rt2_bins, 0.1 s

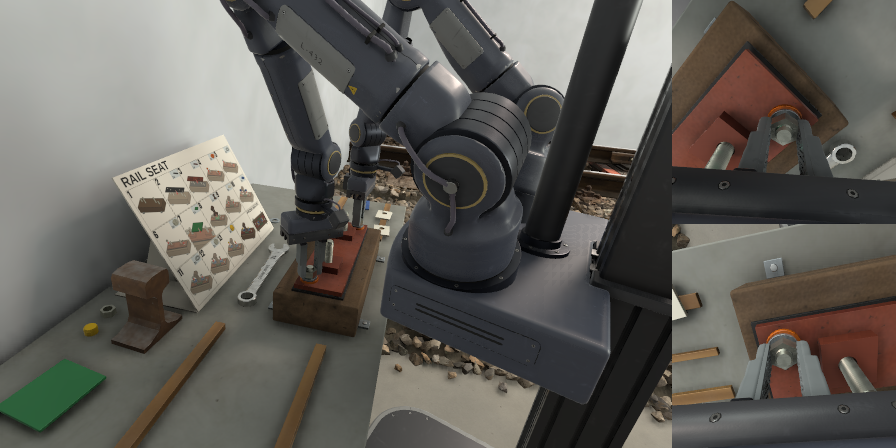R 390 -166 110, 0 0 -100, -26 97 0, 23. L 338 113 109, 0 0 -100, 50 87 0, 23. Base. Camera -42 660 514, 47 -78 -42, -84 -54 8

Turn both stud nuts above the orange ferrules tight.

0 128 128 128 128 128 130 178 128 128 128 128 128 129 167 128 128 128
